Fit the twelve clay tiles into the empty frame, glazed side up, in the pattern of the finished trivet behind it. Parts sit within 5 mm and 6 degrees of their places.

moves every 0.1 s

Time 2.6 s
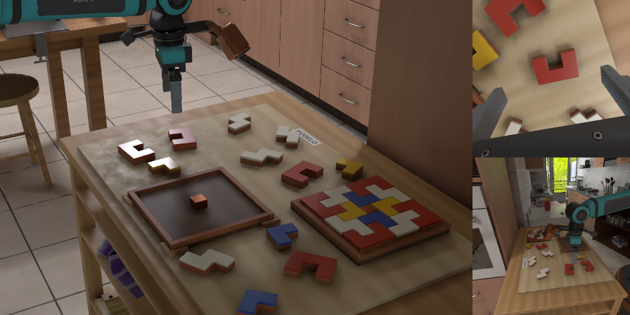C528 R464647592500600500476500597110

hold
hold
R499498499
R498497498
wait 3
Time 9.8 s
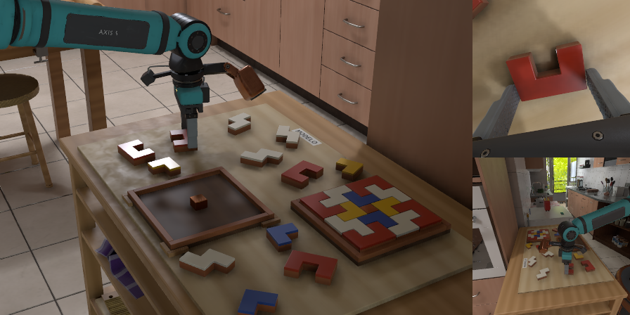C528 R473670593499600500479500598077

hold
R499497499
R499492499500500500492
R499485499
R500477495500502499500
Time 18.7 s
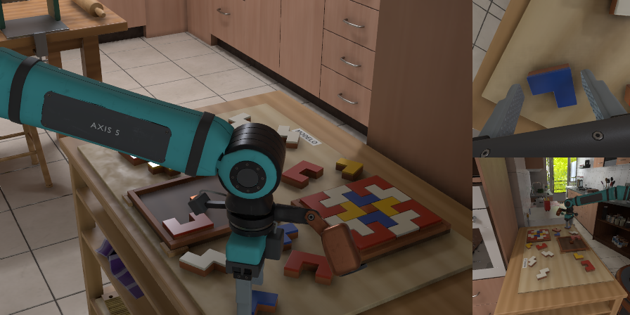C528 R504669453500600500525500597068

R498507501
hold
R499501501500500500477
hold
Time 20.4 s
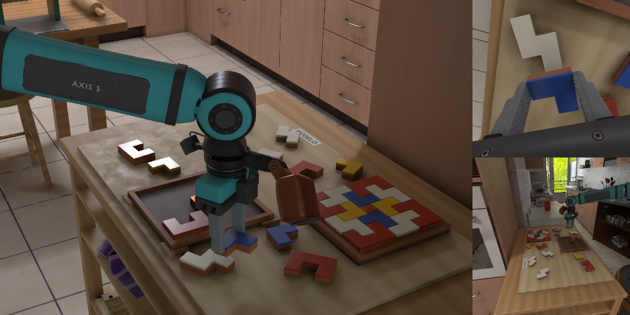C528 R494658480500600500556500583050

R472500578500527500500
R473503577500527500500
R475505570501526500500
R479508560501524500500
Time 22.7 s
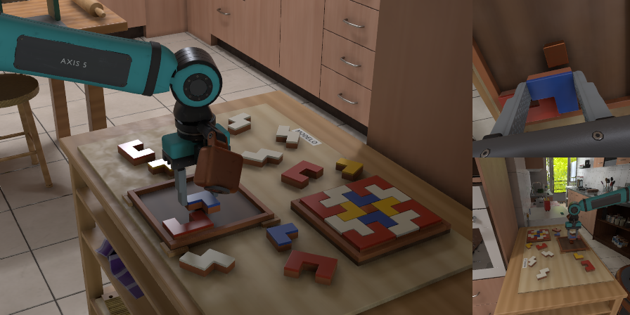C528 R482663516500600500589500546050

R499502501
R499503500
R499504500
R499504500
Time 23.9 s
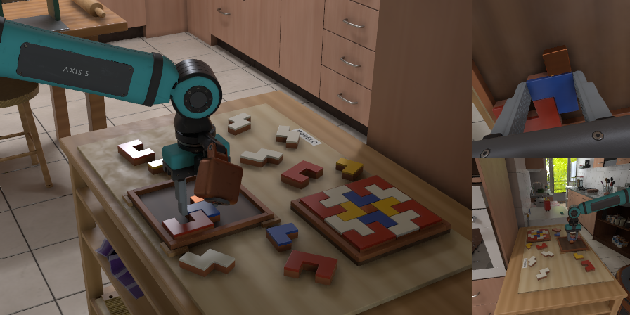C528 R481669517500600500589500546050

R499500500500500500506
hold
hold
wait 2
R499493499
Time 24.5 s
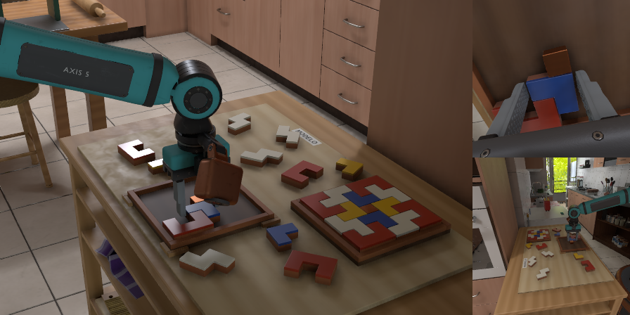C528 R481669517500600500589500546056

R500487500
R502479503500501500500
R505477509500502500511
R511480520500505500500
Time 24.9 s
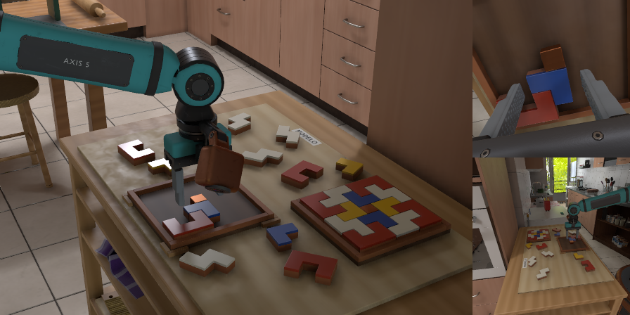C528 R482663518500600500589500545067

R518487532500508500500
R527494547500511500500
R534498558500514500500
R538499565501515500500
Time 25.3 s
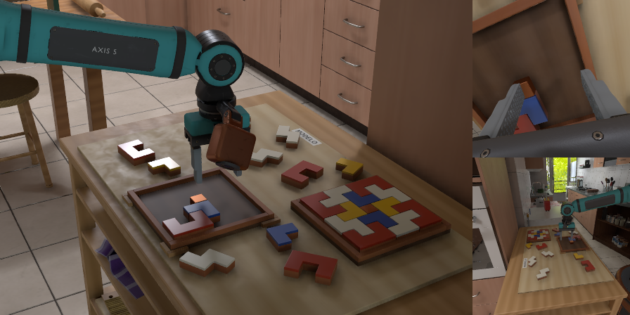C528 R492661534500600500595500532067

R539499568501516500500
R539499569501516500500
R539499568500516500500
R539499568500516500500
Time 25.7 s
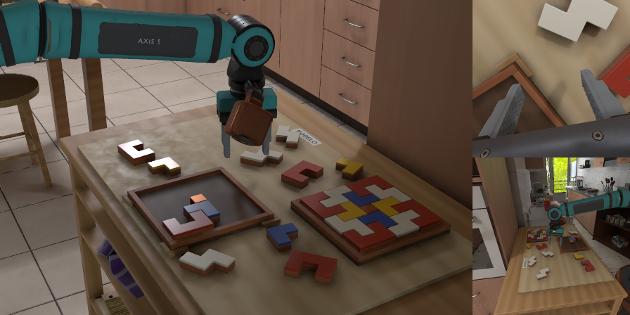C528 R506660558500600499599500514067

R539499568501516500500
R539499568501516499500
R539501566501516499500
R536504560501515499500
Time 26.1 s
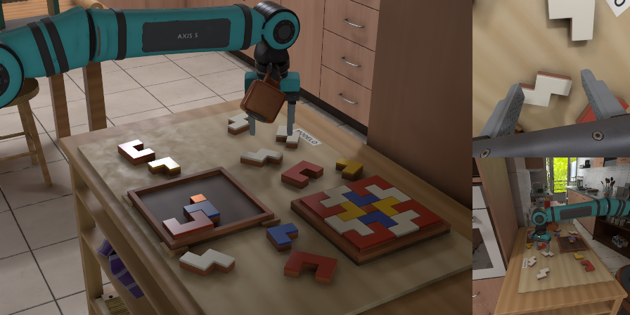C528 R519661581500600499600500494067

R531507551501513500500
R523508539501511500500
R516507527501508500500
R509504516
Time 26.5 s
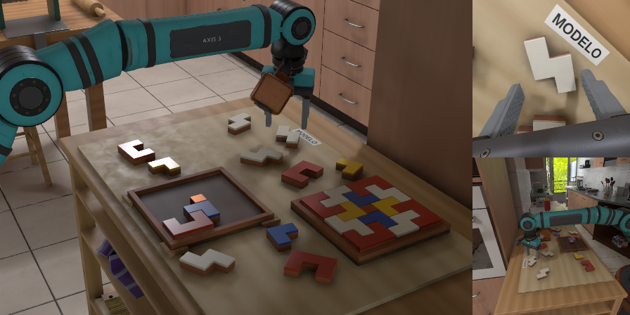C528 R527664595500600500598500482067

R505502508501502500500
R502500503
hold
hold
hold
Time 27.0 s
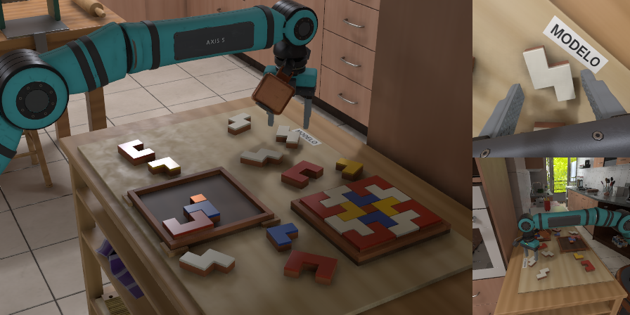C528 R528665596500600500598500481067

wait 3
R499498498
hold
hold
R499503499
R499508499
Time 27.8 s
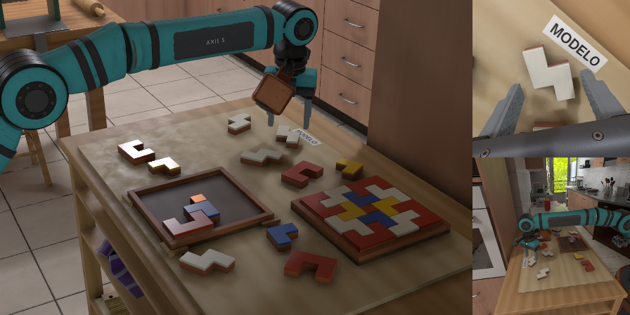C528 R528665596500600500598500481067

R499512499500501500500
R499513499
R499509499
R499506499
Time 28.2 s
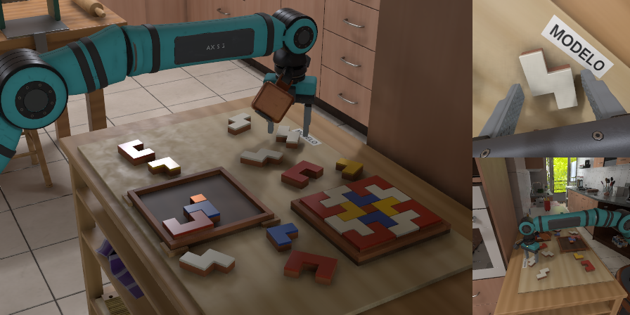C528 R528669596500600500598500480067

R499502499
R499501499500500499477
hold
hold
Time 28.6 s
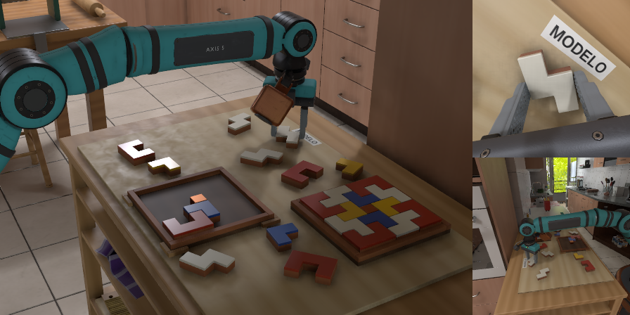C528 R528671596501600500598500480051

R499498499
R499497499
R499492499500500500492
R499485498
R498477495500501500500
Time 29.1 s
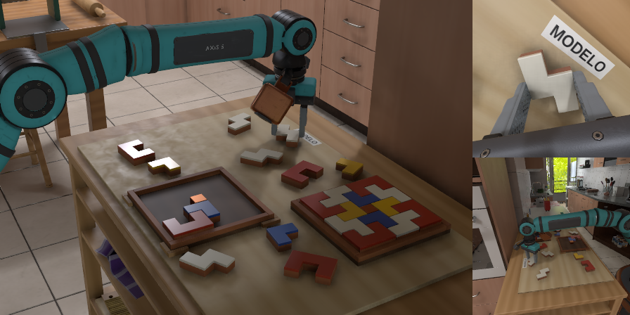C528 R528669596500600500598500480051

R495472490500503500500
R491473478500506500500
R485476465500510500500
R479483449500515500500
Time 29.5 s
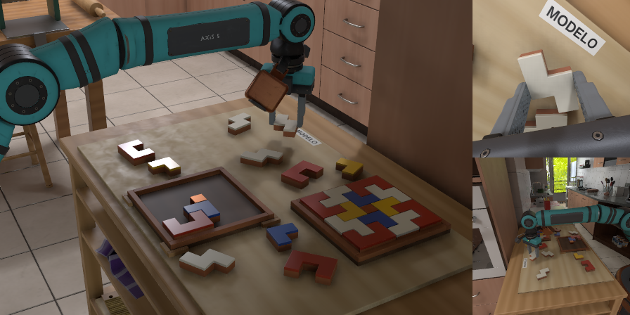C528 R526661590500600500597500474051

R474489437500518500500
R471494429500520500500
R470496427500521500500
R471498427500521500500
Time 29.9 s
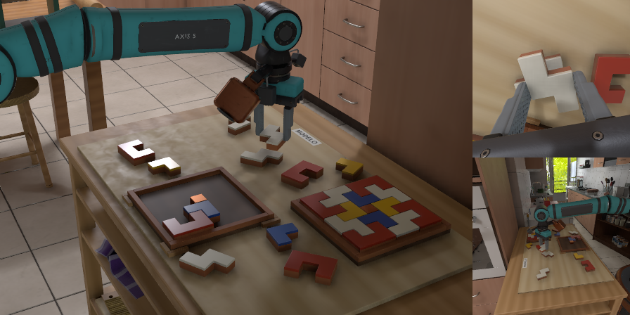C528 R517659568501600500588499453051

R471498428500521501500
R470498428500521501500
R470498427499521501500
R470499427499521500500
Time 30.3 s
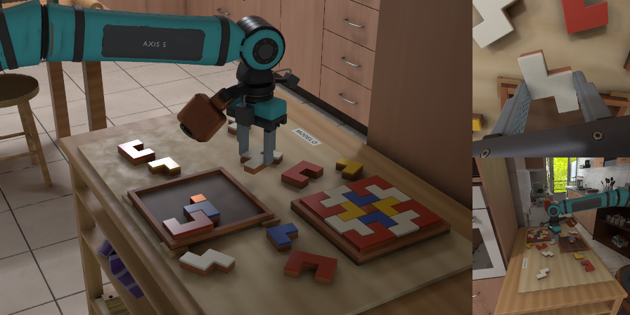C528 R507659544500600501574500433051

R471502428499520500500
R473505435500519500500
R477508444500517500500
R482508458499514500500
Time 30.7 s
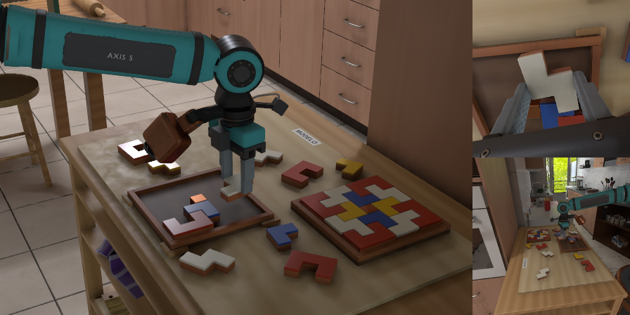C528 R498660521501600501557500417051

R487507470499510501500
R492504482499506501500
R495502489500504500500
hold
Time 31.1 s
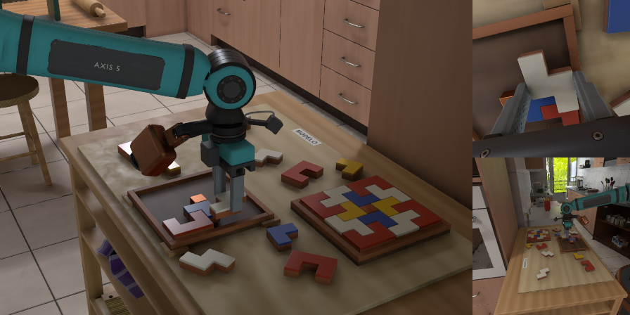C528 R495663513500600500548500412051

hold
hold
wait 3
R499499501
hold
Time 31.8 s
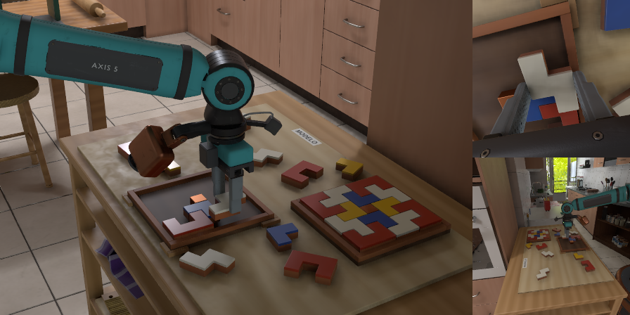C528 R495663512500600500547500412051

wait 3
R499499500
R499500500
R499501500
R499502500
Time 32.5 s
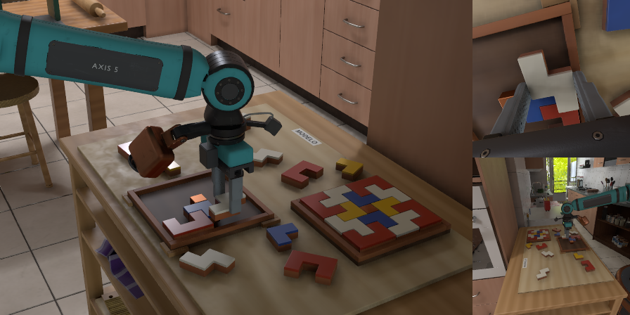C528 R495663513500600500547500412051

R499504500
R499505500
R499505500
R499505500
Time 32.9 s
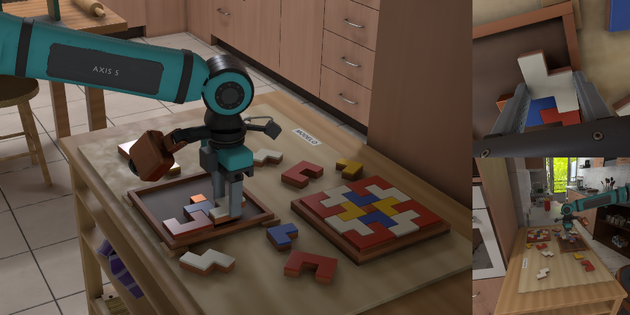C528 R495665513500600500547500412051

R499505500
R500505500
R500504500
R499504500
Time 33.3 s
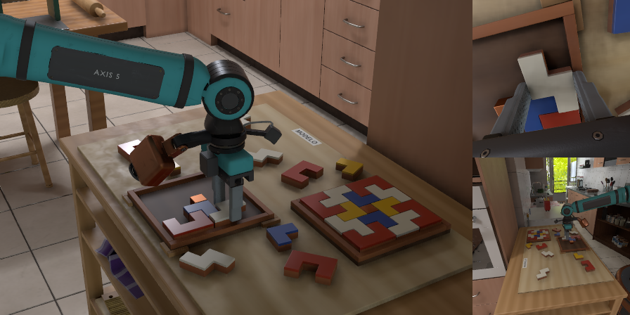C528 R495668513500600500547500412051

hold
R499501499500500500510
R499499499500500500506
hold
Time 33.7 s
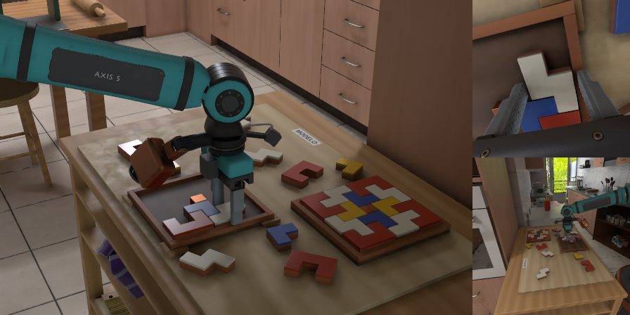C528 R495669513500600500547500412057

R499499500
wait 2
R499493500
R500487500
R502479502500499500500
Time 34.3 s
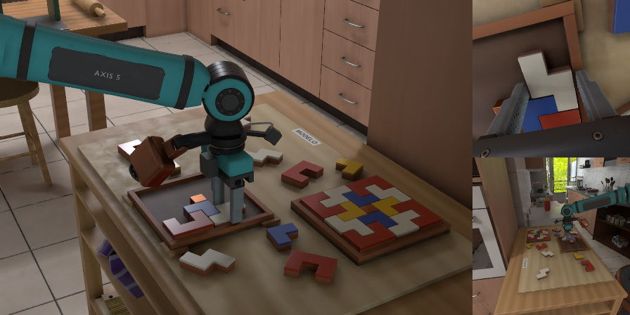C528 R495667513500600500547500412057

R507477505500498500485
R518481512500496500500
R529488519500494500500
R543495529500491500500
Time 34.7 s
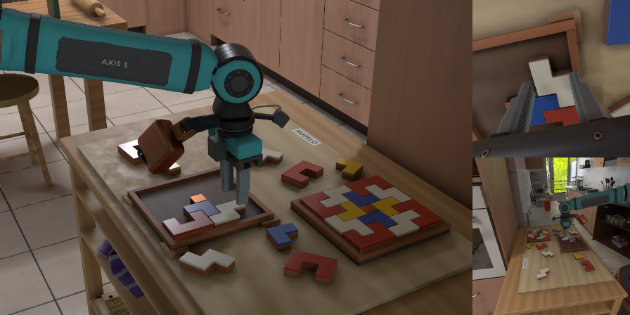C528 R500661516500600500551500414042

R553498536500488500500
R559499540500487500500
R561500542500487500500
R562499541500487499500
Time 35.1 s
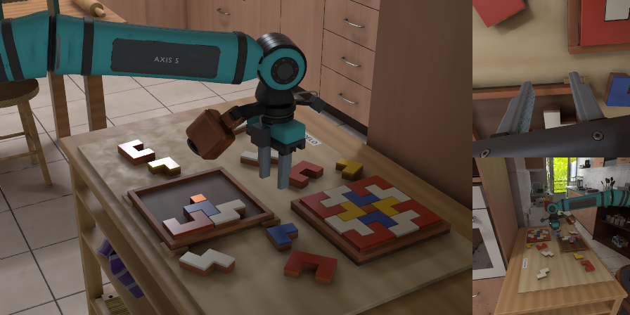C528 R519661529499600499563500422042

R562499541501487499500
R562500542501487499500
R561501541501487499500
R556505537500488499500
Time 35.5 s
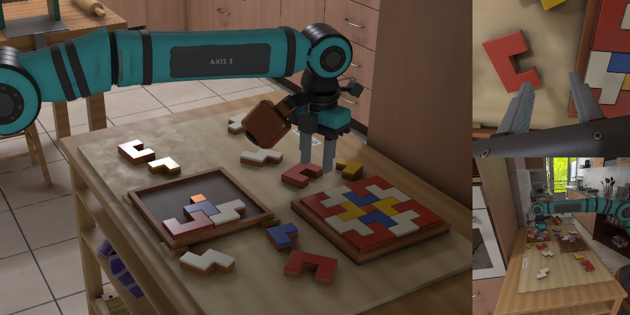C528 R540661543500600500574500433042

R547507532500489499500
R536508524500491499500
R526507517501493499500
R515504509
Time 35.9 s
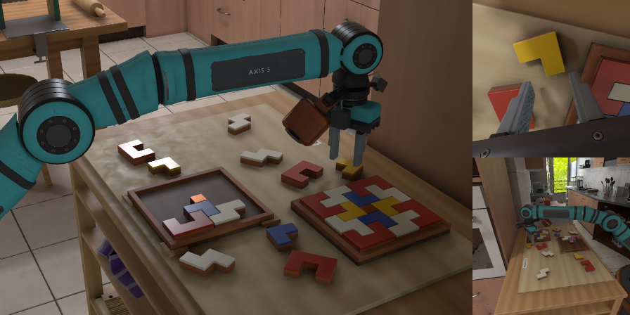C528 R554664553500600499581500442042

R508502505
R503500502500499500500
hold
hold
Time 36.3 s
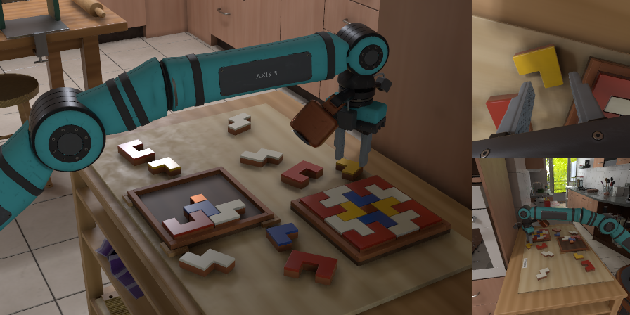C528 R557665554500600500582500443042

R499498499
hold
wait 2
R499498498
hold
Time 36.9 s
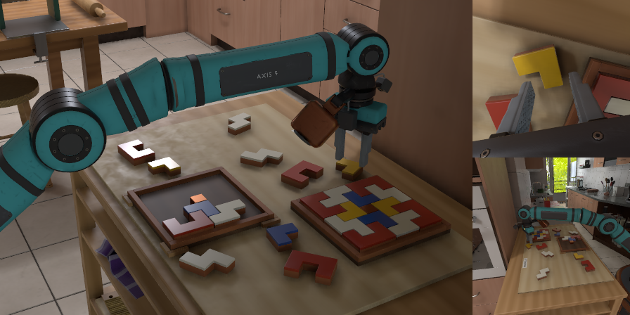C528 R557665554500600500582500443042

hold
R498503498
R498508498500499500500
R498512497
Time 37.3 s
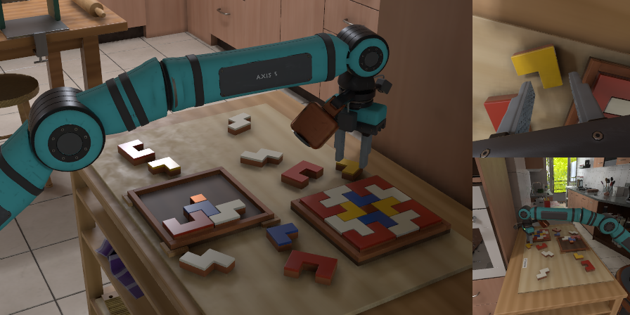C528 R556666554500600500583500444042

R498513498
R499510498
R499507499
R499503499
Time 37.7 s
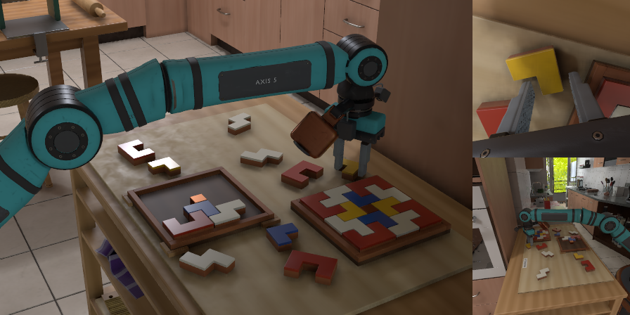C528 R556670553500600500583500444042

R499501499500499500477
hold
hold
hold
R499498499
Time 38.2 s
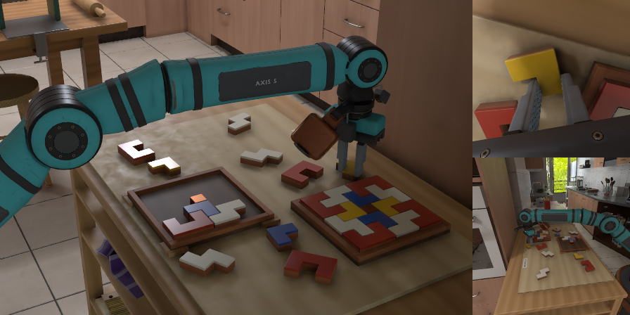C528 R556670553500600500583500445024

R499492499500500500493
R499485499
R497477499501498499504
R494473498501495499500
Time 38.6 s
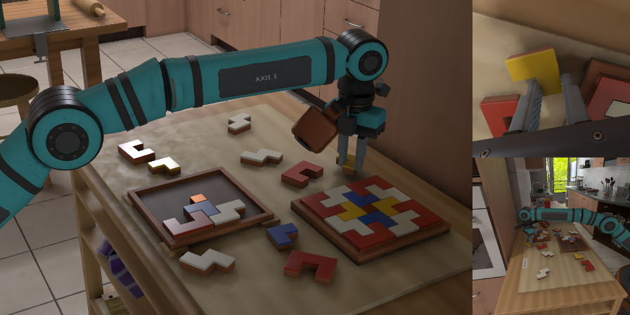C528 R556666553500600500584500446024

R488474495501487500500
R481477492500478500500
R472484489500468500500
R466488487500461499500
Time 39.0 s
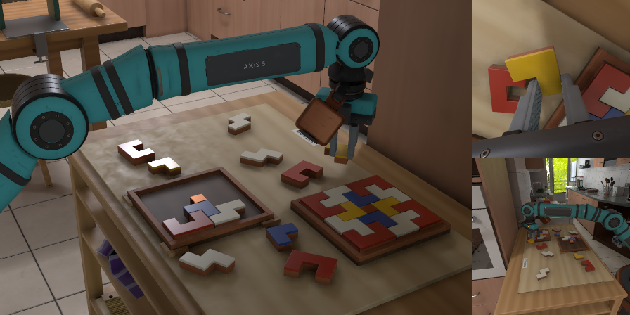C528 R550659551500600500596500471024

R462493486500458500500
R461496485500456500500
R461498485500456500500
R461498485500456500500
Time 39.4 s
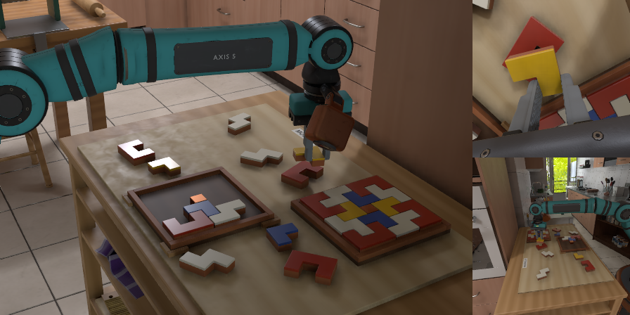C528 R537659546500600501598500522024

R461498485500456499500
R461498485500456499500
R461498485500455500500
R461498485500456500500
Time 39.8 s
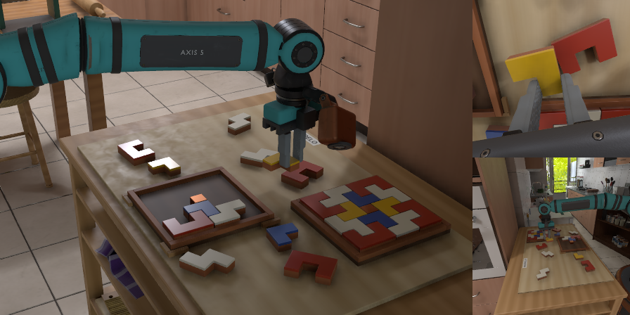C528 R524658541500600500573500568024

R461498486500456500500
R461498486500456500500
R461498485500455500500
R461498485500455500500
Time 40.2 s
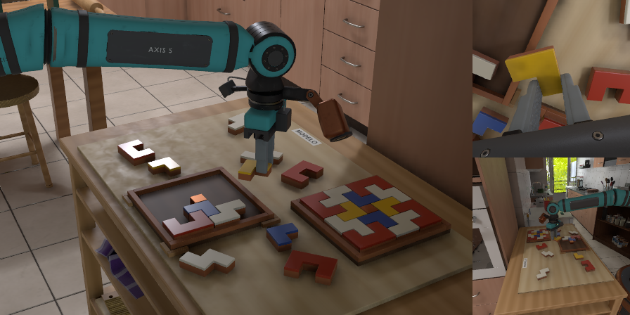C528 R511659536500600500528500596024

R461500485500456500500
R461501486500457500500
R465505487500459500500
R470507489500462500500
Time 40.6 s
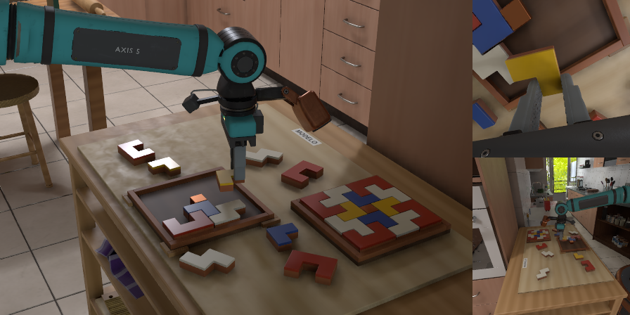C528 R498660532500600500478500598024

R477508491500470500500
R483507494501478500500
R489505496501487500500
R494502498500493500500
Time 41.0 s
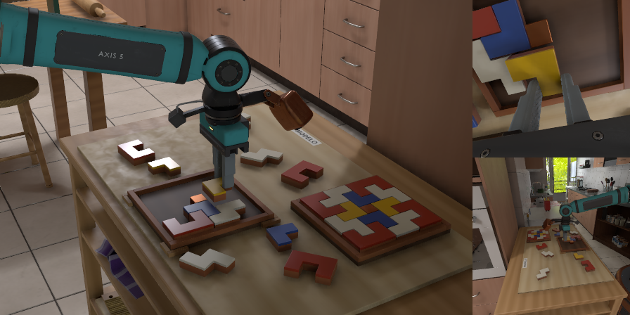C528 R493663530500600500454500589024

R497501499500497500500
hold
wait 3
R500499500
R501500501500501500500
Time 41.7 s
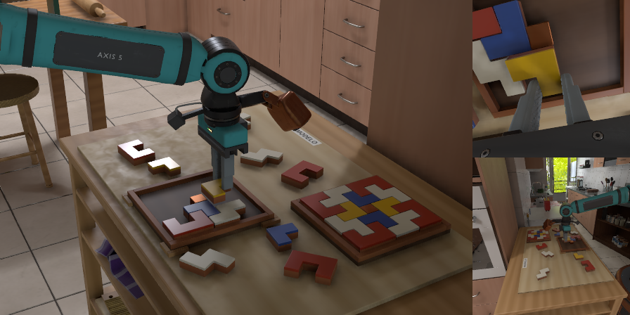C528 R493663530500600500453500588024

R501502501
R501503501
R500504500
R499504500
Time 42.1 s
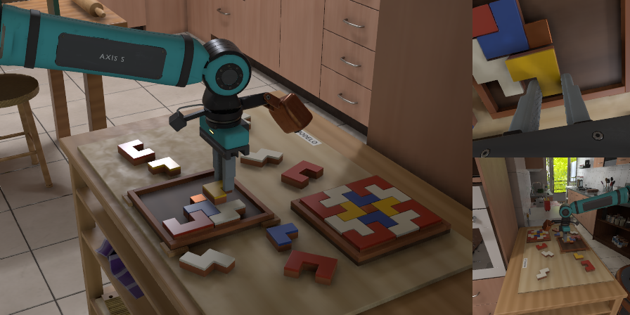C528 R493664530500600500453500589024

R499505499
R499505499
R499505499
R499505500
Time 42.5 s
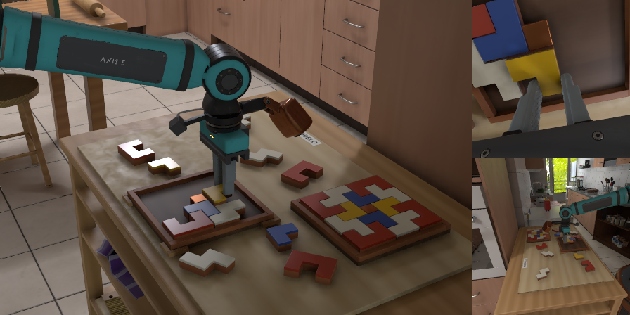C528 R493666530500600500453500588024

R499505500
R499504500
hold
R499500499500500500510
